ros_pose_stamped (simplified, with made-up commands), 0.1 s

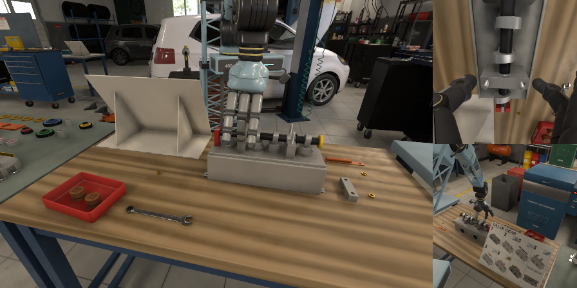R 688 -133 160, -1 -3 -100, 91 -40 0, 96, tips 0 -60 176, 30 117 164, 0 58 178, -30 111 168. Base. Camera 1221 -312 394, -87 16 -47, 18 98 0
pose: {position: {x: 0.6876, y: -0.1330, z: 0.1600}, orientation: {x: 0.838, y: 0.546, z: -0.012, w: 0.008}}
gripper: {position: 0.0955}
thumb: {thumb_x: 0.0000, thumb_y: -0.0603, thumb_z: 0.1758}
index: {index_x: 0.0303, index_y: 0.1170, index_z: 0.1637}
middle: {middle_x: 0.0000, middle_y: 0.0585, middle_z: 0.1782}
ring: {ring_x: -0.0303, ring_y: 0.1106, ring_z: 0.1676}
base: {forward: 0.0000, left: 0.0000, turn_left: 0.000}

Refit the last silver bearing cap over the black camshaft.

pose: {position: {x: 0.6873, y: -0.1319, z: 0.1774}, orientation: {x: 0.838, y: 0.546, z: -0.012, w: 0.008}}
gripper: {position: 0.0990}
thumb: {thumb_x: 0.0000, thumb_y: -0.0621, thumb_z: 0.1757}
index: {index_x: 0.0303, index_y: 0.1241, index_z: 0.1579}
middle: {middle_x: 0.0000, middle_y: 0.0597, middle_z: 0.1781}
ring: {ring_x: -0.0303, ring_y: 0.1219, ring_z: 0.1593}
base: {forward: 0.0002, left: 0.0000, turn_left: 0.000}
